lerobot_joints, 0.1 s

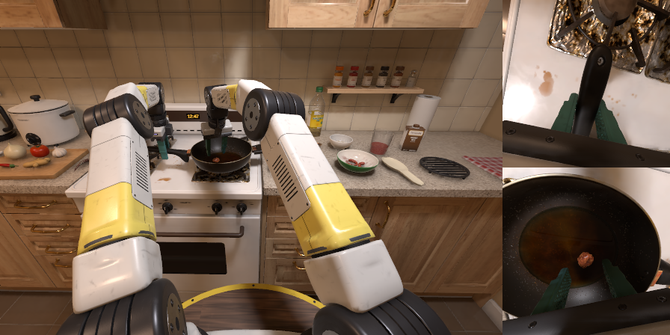R joints -24 59 4 46 -14 58 6, 805 162 96, 32 14 -94, -40 92 0, 52. L joints 18 56 12 40 -20 73 -96, 799 374 84, 15 5 -99, 99 5 16, 29. Camera -43 3 516, 86 1 -51, 1 -100 0
{"right_j1.pos": -23.9, "right_j2.pos": 59.3, "right_j3.pos": 3.7, "right_j4.pos": 46.2, "right_j5.pos": -13.8, "right_j6.pos": 58.0, "right_j7.pos": 5.9, "right_grip.pos": 47, "left_j1.pos": 18.5, "left_j2.pos": 56.0, "left_j3.pos": 11.5, "left_j4.pos": 40.4, "left_j5.pos": -20.2, "left_j6.pos": 73.0, "left_j7.pos": -96.5, "left_grip.pos": 26}

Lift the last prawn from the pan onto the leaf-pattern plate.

{"right_j1.pos": -23.9, "right_j2.pos": 59.6, "right_j3.pos": 3.6, "right_j4.pos": 46.0, "right_j5.pos": -13.8, "right_j6.pos": 57.9, "right_j7.pos": 5.9, "right_grip.pos": 47, "left_j1.pos": 18.4, "left_j2.pos": 56.1, "left_j3.pos": 11.5, "left_j4.pos": 40.3, "left_j5.pos": -20.2, "left_j6.pos": 73.1, "left_j7.pos": -96.5, "left_grip.pos": 23}
